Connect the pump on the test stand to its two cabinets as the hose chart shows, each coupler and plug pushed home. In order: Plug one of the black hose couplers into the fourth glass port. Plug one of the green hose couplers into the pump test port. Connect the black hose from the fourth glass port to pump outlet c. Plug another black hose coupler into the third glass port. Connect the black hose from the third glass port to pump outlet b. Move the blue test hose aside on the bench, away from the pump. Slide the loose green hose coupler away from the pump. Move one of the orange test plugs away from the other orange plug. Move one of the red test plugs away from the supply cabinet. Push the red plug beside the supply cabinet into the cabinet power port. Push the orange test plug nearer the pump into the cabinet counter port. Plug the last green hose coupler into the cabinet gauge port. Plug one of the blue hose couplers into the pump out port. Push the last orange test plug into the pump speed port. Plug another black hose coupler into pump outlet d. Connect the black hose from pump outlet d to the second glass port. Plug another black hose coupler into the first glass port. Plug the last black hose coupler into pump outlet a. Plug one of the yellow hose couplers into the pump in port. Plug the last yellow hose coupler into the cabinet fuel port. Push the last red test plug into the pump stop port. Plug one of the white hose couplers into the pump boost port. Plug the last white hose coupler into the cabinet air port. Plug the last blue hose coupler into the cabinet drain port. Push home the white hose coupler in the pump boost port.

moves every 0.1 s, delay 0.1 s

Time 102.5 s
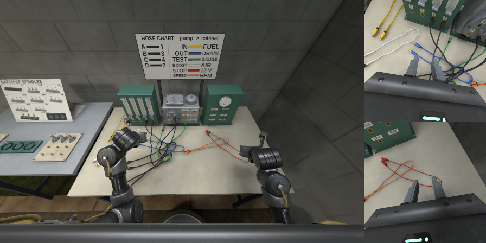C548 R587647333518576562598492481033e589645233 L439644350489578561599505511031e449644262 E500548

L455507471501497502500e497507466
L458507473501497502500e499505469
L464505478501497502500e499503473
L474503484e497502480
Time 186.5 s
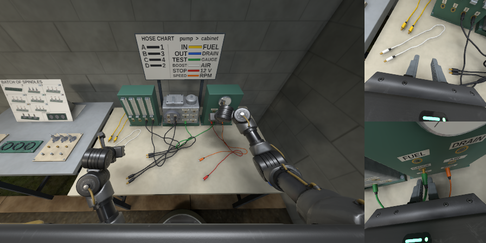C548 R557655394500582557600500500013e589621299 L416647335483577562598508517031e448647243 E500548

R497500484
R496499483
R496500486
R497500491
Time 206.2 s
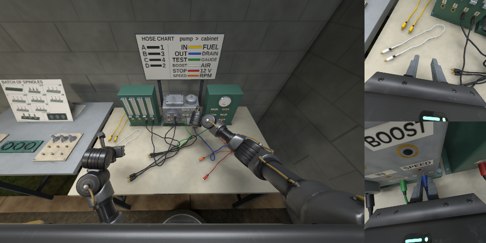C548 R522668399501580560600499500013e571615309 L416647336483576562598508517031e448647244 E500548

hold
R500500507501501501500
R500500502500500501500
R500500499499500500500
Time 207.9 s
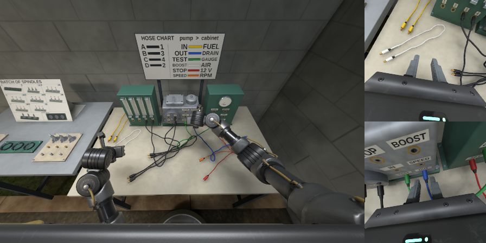C548 R522659391500581559600500500025e574619304 L416647335483577562598508517031e448647242 E500548

R501488491
hold
hold
hold
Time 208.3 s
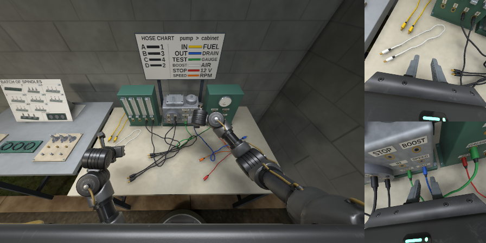C548 R523653386500581559600500500025e573622301 L416647335483577562598508517031e448647242 E500548

hold
R500499498500498500500
R500499495500496500500
R500498491500492500500
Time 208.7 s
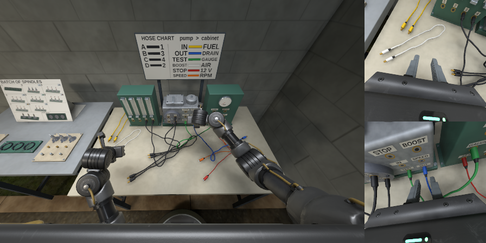C548 R523653386499581559600500502025e573622301 L416647335483577562598508517031e448647242 E500548

R499497487500488500500
R499497483500484500500
R499497481500482500500e497512486
R500497480500481500500e494510488
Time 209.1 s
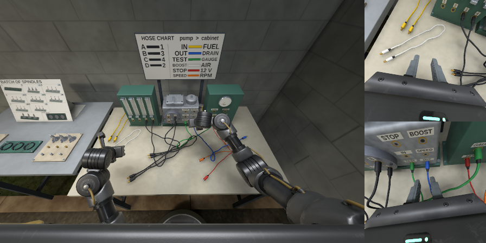C548 R522652380489581558598500520025e573626296 L416647335483577562598508517031e448647242 E500548

R500496480499480500503e491507492
R499496480500480500500e497502498
R499496480500481500500e528487512
R502498479499481500500e544482515
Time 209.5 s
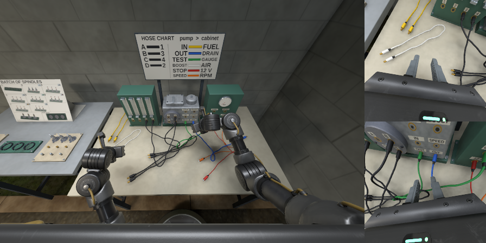C548 R522650372473580553589500545028e571629293 L416647335483577562598508517031e448647242 E500548

R505499478498481500500e544481512
R505500478498480500500e536485506
R505499479499480500500e533486504
R505500479499480500500e531488501
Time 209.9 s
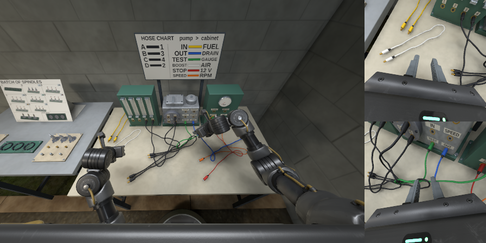C548 R523650363461581544574500567028e587623296 L416647335483577562598508517031e448647242 E500548

R506500479499480500500e530487501
R507500478499480500500e529486501
R507500479500480500500e527485501
R507500479500480500500e526484501
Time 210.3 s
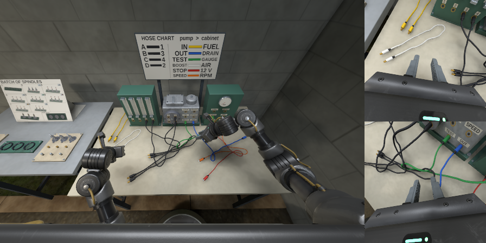C548 R526650355451581531553500585028e599618297 L416647335483577562598508517031e448647242 E500548

R507500479499480500503e524483502
R507500479499481500500e522482503
R507502480499481500500e519483503
R506505482500480500500e516484503
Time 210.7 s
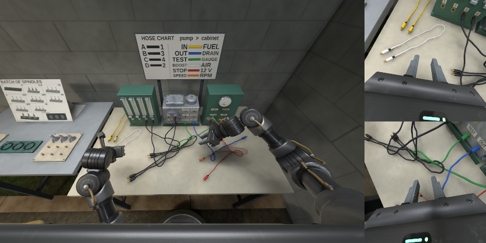C548 R528650346444581517529500596031e609612297 L416647335483577562598508517031e448647242 E500548

R505509484500480500500e512485505
R504513486500481500500e508485507
R503516488499481500500e503487508
R503518489500480500500e500487510
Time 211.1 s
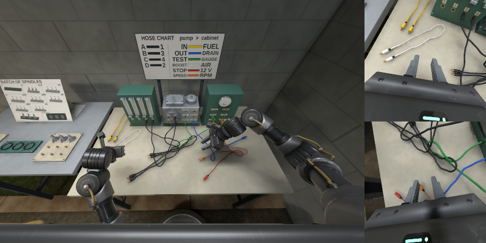C548 R530654340442582501502500600031e614605299 L416647335483577562598508517031e448647242 E500548

R502518490500480500500e497487512
R503519489500481499500e495487513
R503518490500482500500e492488513
R503516491500483500500e492488513
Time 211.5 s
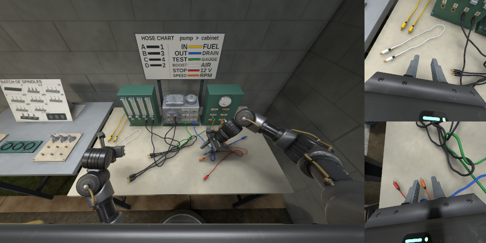C548 R531662336444582486475500597031e613600303 L416647335483577562598508517031e448647242 E500548

R503514492500485500500e492488513
R502510494500489499500e493490510
R501506496500493499500e495492507
Re498494505
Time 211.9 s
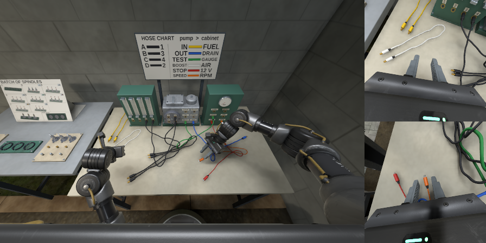C548 R532667333448582475457500590031e610596308 L416647335483577562598508517031e448647242 E500548

hold
hold
hold
hold
R499505499
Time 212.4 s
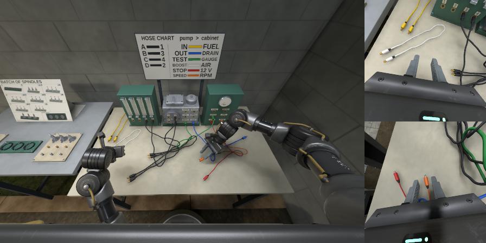C548 R532667333449582474456500590031e609594309 L416647335483577562598508517031e448647242 E500548

R499510499500499500500
R498517499
R498520499
R498520498
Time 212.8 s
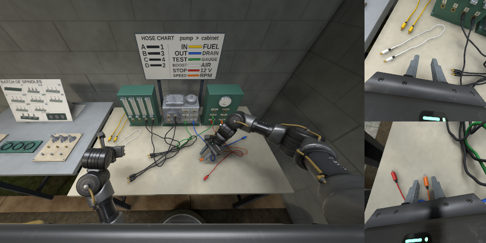C548 R531672332449582474455500589031e608596309 L416647335483577562598508517031e448647242 E500548

R499517500
R500512500
R500507500
R500503500
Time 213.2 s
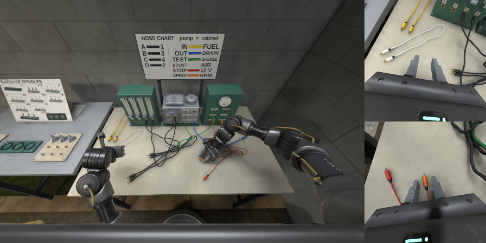C548 R531678332449582474455500589031e605599309 L416647335483577562598508517031e448647242 E500548

hold
hold
R500500500500500500469
hold
hold
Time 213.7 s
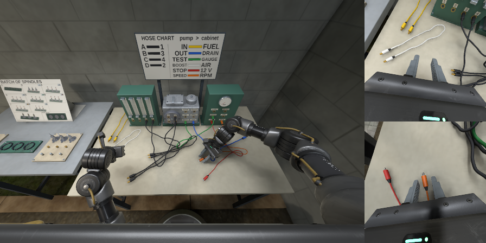C548 R531679332449582474455500589027e605599309 L416647335483577562598508517031e448647242 E500548

hold
hold
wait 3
R500495500
R501489501
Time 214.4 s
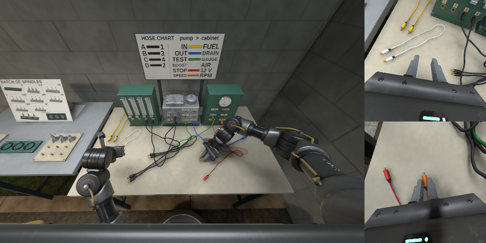C548 R531678332449582474455500589011e605599309 L416647335483577562598508517031e448647242 E500548

R503482502
R504479502
R504481501
R503485501e506489502
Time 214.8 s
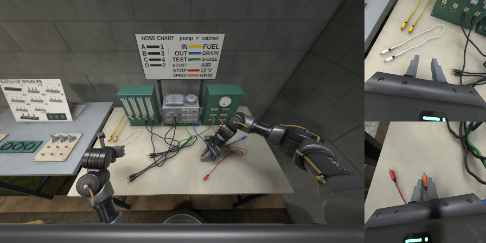C548 R532671333449582474455500589011e608597309 L416647335483577562598508517031e448647242 E500548

R501490502500501500500
R499492502500504500500
R498491504500509500500
R498488506500513501500
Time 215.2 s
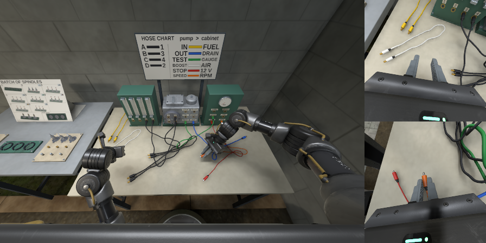C548 R533668334448582476458500591011e610594309 L416648335483577562598508517031e448647242 E500548

R498484508500516501500
R497482509500518500500
R496481511500519500500
R496482511500519500500
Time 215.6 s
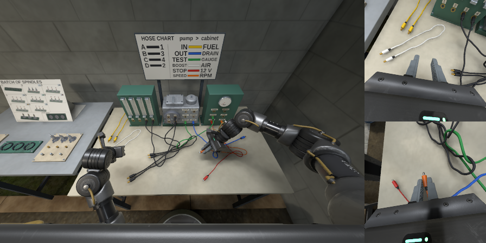C548 R531661337444582489480500598011e615594306 L416647335483577562598508517031e448647242 E500548

R496482511500519501500
R497482511500519501500
R497484512500519500500
R495488514500520500500
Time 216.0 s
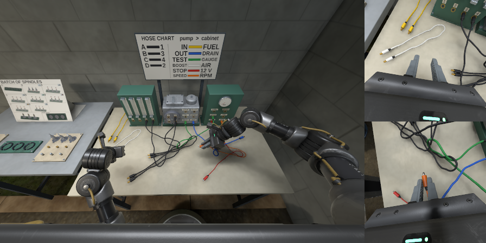C548 R530654342442582504507500600011e619594303 L416647335483577562598508517031e448647242 E500548

R493493517500520500500
R491496519500519500500
R491498520500519500500
R492500520500519500500
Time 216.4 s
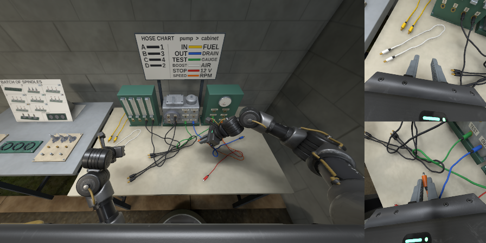C548 R527651349446582519533500594011e618595303 L416647335483577562598508517031e448647242 E500548

R492500520501520500500
R492500520501520500500
R492499520500519500500
R492499521500519500500
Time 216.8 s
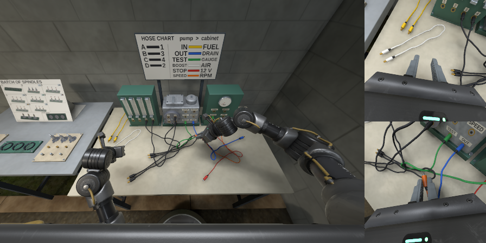C548 R524651357453582533558500582011e612598305 L416647335483577562598508517031e448647242 E500548

R492499521500520500500e481501511
R493500520501520500500e480500511
R494501520501519500500e479501510
R495502520500519500500
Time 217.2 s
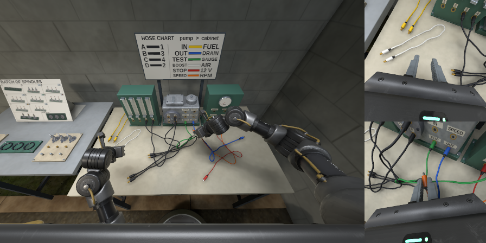C548 R522651365463581545578500563011e605599309 L416647335483577562598508517031e448647242 E500548

R497503521500519500500
R499503521500519499500
R500504521500520499500
R500504520500520500500
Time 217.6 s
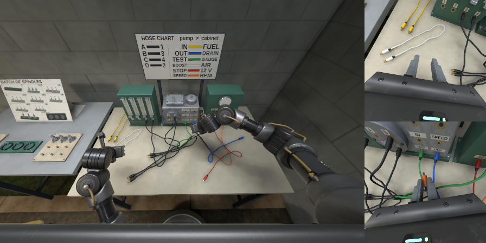C548 R521652374477582553591500540011e596600312 L416647335483577562598508517031e448647242 E500548

R499505520501519500500
R500504520501519500500
R500504518500517500500
R500503515500515500500
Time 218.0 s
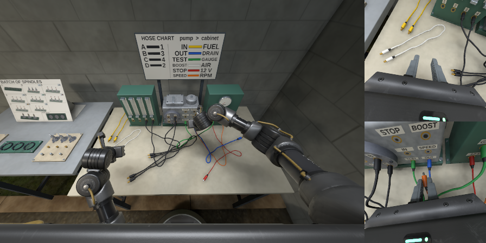C548 R521654382491582557599500514011e586601315 L416647335483577562598508517031e448647242 E500548

R500502510500511499500
R500501506501507500500
R500500503
R501500501500501500500
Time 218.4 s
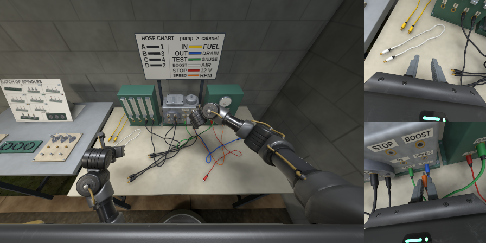C548 R521655386499581558600500501011e579601316 L416647335483577562598508517031e448647242 E500548

hold
R500500500
hold
hold
hold
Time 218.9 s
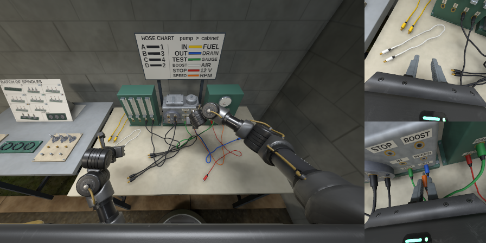C548 R521655386500582558600500501011e579601317 L416647335483577562598508517031e448647242 E500548

R501500503
R502500507500501500500
R503499512
R503500514
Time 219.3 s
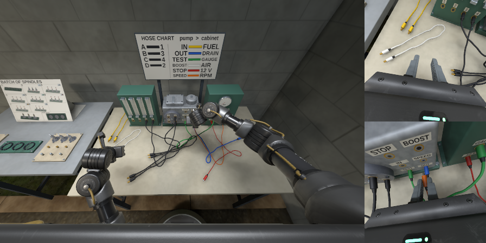C548 R521655388500582558600500500011e579601317 L416647335483577562598508517031e448647242 E500548

R503500515
R503500514e499491505
R502499513501500500500
R501499511
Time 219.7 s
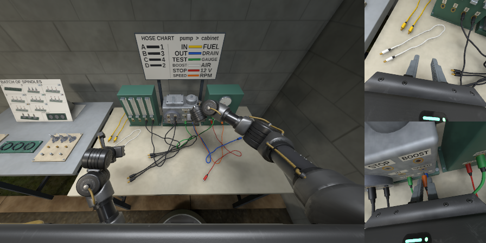C548 R523656394500582558600500500011e578598319 L416647335483577562598508517031e448647242 E500548

R500499508
R500499506
hold
hold
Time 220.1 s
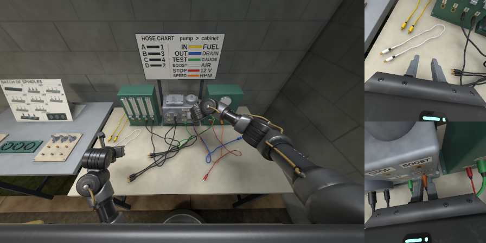C548 R523655397500582558600500500011e577596320 L416647335483577562598508517031e448647243 E500548

hold
R500500505502500500500
R500500507503500500500
R500500510503500500500
R500500513503500501500
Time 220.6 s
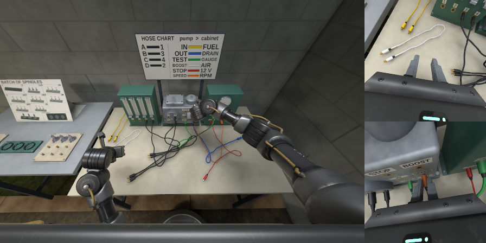C548 R523656397500581559600499500011e576596320 L416647335483577562598508517031e448647243 E500548

R500500513
hold
R501499506501501500500
R501499503500501500500
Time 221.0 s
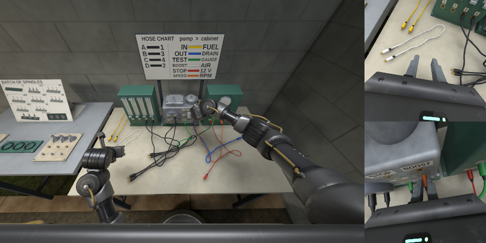C548 R522656399500581559600500500011e576596321 L416647336483576562598508517031e448647243 E500548

R500499500500500500500
R500499498
hold
R500499498500500500500
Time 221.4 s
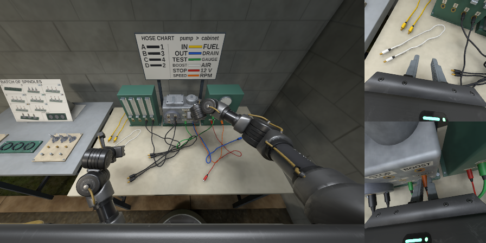C548 R523655397500581558600500500011e576596320 L416647335483577562598508517031e448647242 E500548

hold
hold
R500499499500500500514
R500498499
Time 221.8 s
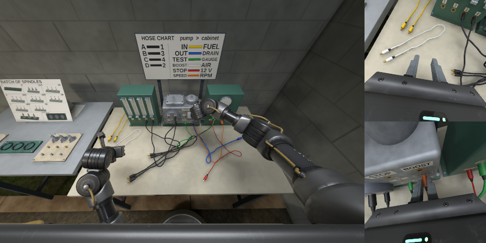C548 R523655397500581558600500500011e577596319 L416647335483577562598508517031e448647242 E500548

R500492494
R500484488
R500475480e506499500
R500469476e503498501
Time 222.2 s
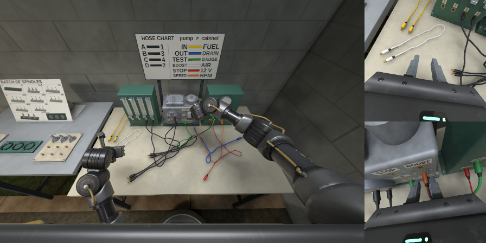C548 R523651394500581558600500500025e577596320 L416647335483577562598508517031e448647242 E500548

R501470478e499496502
R501478484e498492504
R500487492e499493504
hold
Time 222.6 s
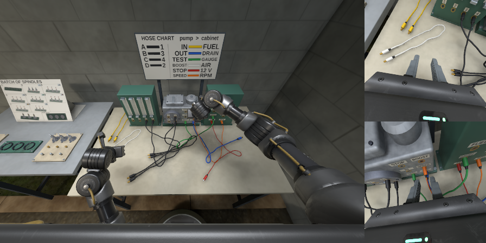C548 R523641387500581559600500500025e579595320 L416647335483577562598508517031e448647242 E500548

hold
R501500500
hold
hold
R499497500
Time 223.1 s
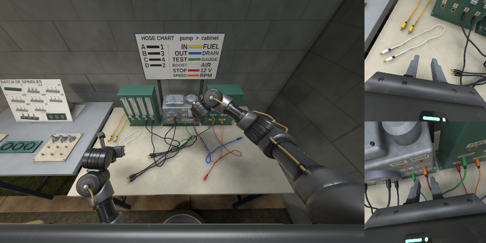C548 R523640386500581558600500500025e578594321 L416647335483577562598508517031e448647242 E500548

R499493500e500492504
R499489500e500485507
R500487500e502481508
R500488499e501482507
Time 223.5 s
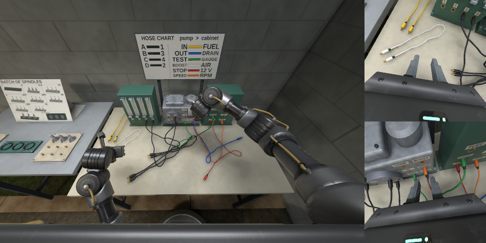C548 R522638386500581559600500500025e578591322 L416647335483577562598508517031e448647242 E500548

R501491499e502485505
R501495500e502488504
Re502491503
hold
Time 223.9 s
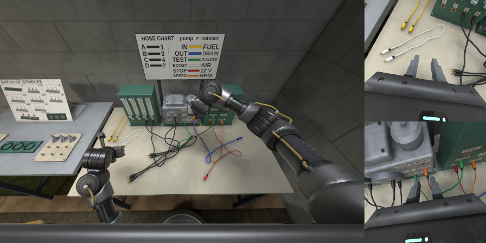C548 R523634386500581558600500500025e579585324 L416647335483577562598508517031e448647242 E500548

Re501493502
hold
hold
hold
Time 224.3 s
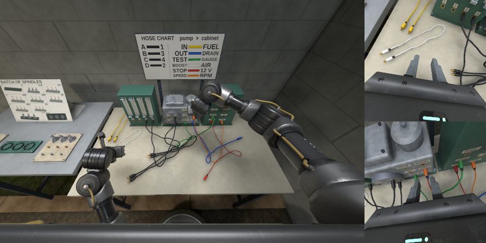C548 R523634386500581558600500500025e579582325 L416647335483577562598508517031e448647242 E500548

hold
B500500503
B500500512
B500500524
R498500499 L498500499 B500500537
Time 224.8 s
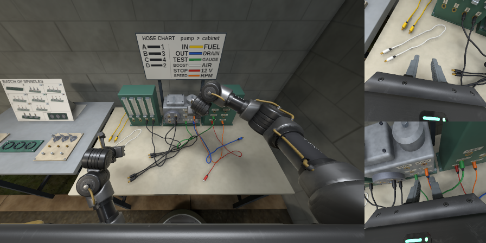C548 R523634386500581558600500500025e579582325 L416647335483577562598508517031e448647242 E500548

R497500500 B500500548
R497499500 B500500559
R498499500 B500500566
L499500499 B500500573
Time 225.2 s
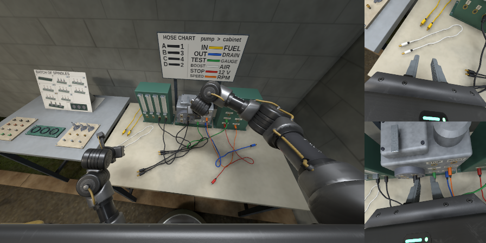C548 R522634386500581558600500500025e579582325 L415647335483577562598508517031e449647242 E500548

B500500575
B500500577
B500500577
B500500574
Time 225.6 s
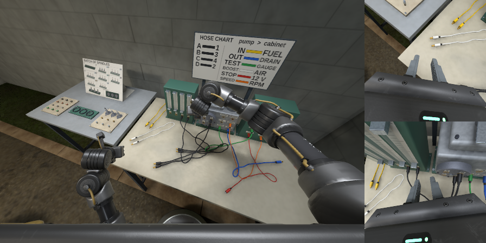C548 R522634386500581558600500500025e579582325 L415647335483577562598508517031e449647242 E500548

B500500568
B500500560
B500500552
L501500500 B500500542
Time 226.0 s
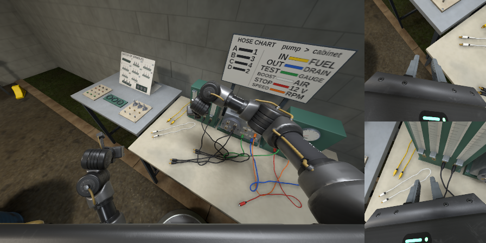C548 R522634386500581558600500500025e579582325 L415648335483577562598508517031e449647242 E500548

L501500500 B501500529
R502500500 L501500500 B501500516
R503500500 L502499501
hold
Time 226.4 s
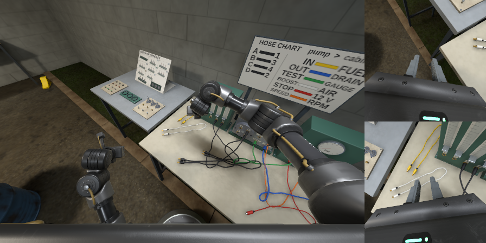C548 R522634386500581558600499500025e579582325 L416648335483577562598508517031e449647242 E500548

hold
hold
hold
R501502497500498500500
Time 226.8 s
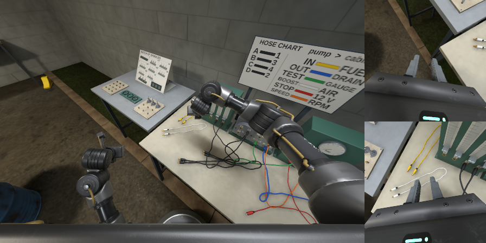C548 R523634386500581558600500500025e579582325 L416647335483577562598508517031e448647242 E500548

R503505494500496500500e511500498
R506511488500492500500e521500496
R507515483500488500500e529499494
R509520476500485500500e537507489
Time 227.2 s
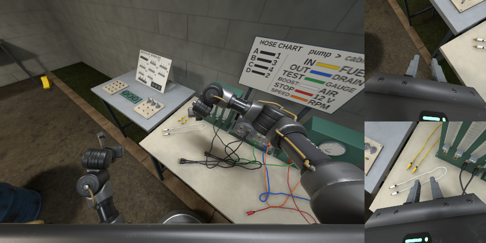C548 R524636384497581558600500506025e584582324 L416648335483577562598508517031e448647242 E500548

R510521473499483500500
R510524472499482501500
R510523473500481501497
R511524472500481500497
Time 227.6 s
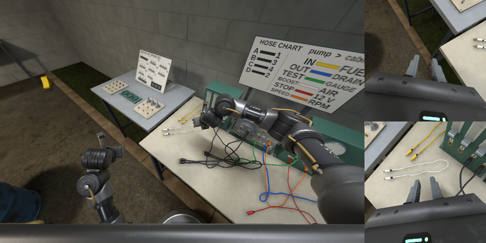C548 R527644374484582556596499528025e598586319 L416647335483577562598508517031e449647242 E500548

R511523472500482500500
R511523471499482500500
R510523471499481500500
R511524471500481501500e528507476
